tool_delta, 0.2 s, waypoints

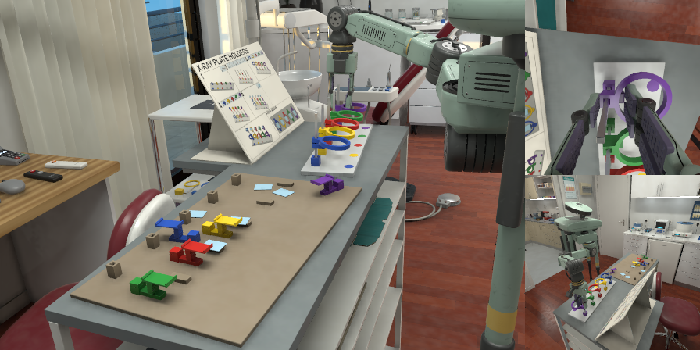R 212 376 1519, -4 100 3, 95 4 -31, 32. Base. Camera 468, -3 37 93, 100 7 0

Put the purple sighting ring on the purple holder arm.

R500500500500500500517 B500500500
